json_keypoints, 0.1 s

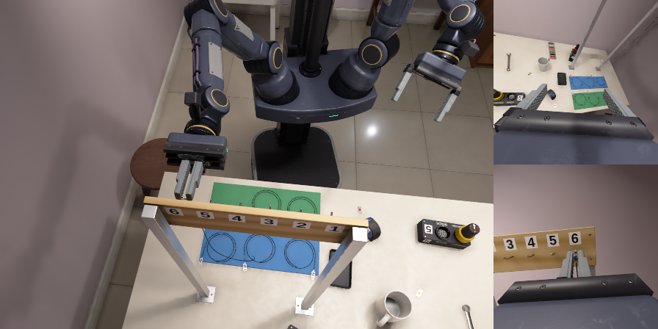R 706 -407 1405, 96 -19 19, -20 -98 -1, 9. L 446 147 1248, 64 -49 -60, -42 -87 26, 110. Base. Camera 979 -308 1957, -50 2 -87, 8 100 -3
{"right": {"points": [590.4, -383.7, 1382.5, 708.7, -393.0, 1405.4, 703.0, -421.1, 1405.2]}, "left": {"points": [369.4, 205.3, 1319.3, 418.6, 90.4, 1264.6, 473.3, 203.4, 1230.8]}, "base": [0.0, 0.0, 0.000]}

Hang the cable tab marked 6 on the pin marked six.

{"right": {"points": [595.8, -385.0, 1371.5, 711.4, -398.3, 1402.5, 707.5, -417.9, 1402.3]}, "left": {"points": [369.2, 205.3, 1319.2, 418.5, 90.4, 1264.6, 473.2, 203.4, 1230.9]}}
